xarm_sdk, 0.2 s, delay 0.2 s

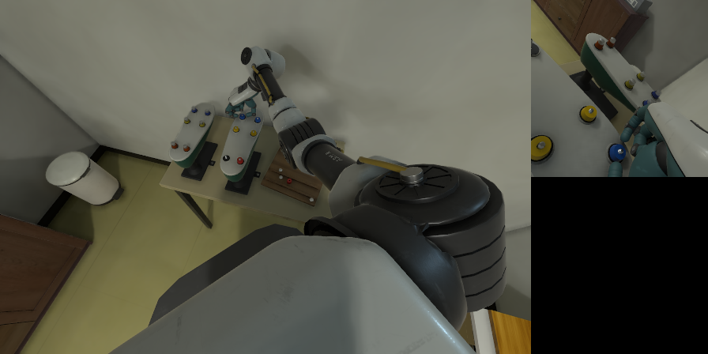R 590 -286 181, 0 0 -100, 49 87 0, 16, tips 17 25 106, 17 68 108, 6 43 70, -10 40 61, -22 39 55. Base. Head -33 61. Camera 48 -40 785, 40 -26 -88, -54 -84 0
arm.set_servo_cartesian([590.1, -286.5, 181.3, 179.9, -0.1, 150.7])
arm.set_gripper_position(140)
arm.move_thumb(17.3, 25.0, 106.4)
arm.move_index(17.3, 68.2, 107.6)
arm.move_middle(6.5, 43.4, 69.6)
arm.move_ring(-10.2, 40.4, 61.0)
arm.move_little(-21.8, 38.8, 55.2)
base.move(0.0, 0.0, 0.0)
head.move(-33.0, 61.1)

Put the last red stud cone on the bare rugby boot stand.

arm.set_servo_cartesian([563.5, -292.7, 205.6, 180.0, 1.7, 149.6])
arm.set_gripper_position(136)
arm.move_thumb(17.4, 25.6, 106.4)
arm.move_index(17.4, 68.0, 107.2)
arm.move_middle(6.5, 43.6, 73.7)
arm.move_ring(-10.2, 40.5, 64.1)
arm.move_little(-21.1, 38.8, 58.2)
base.move(0.1, 0.0, 0.0)
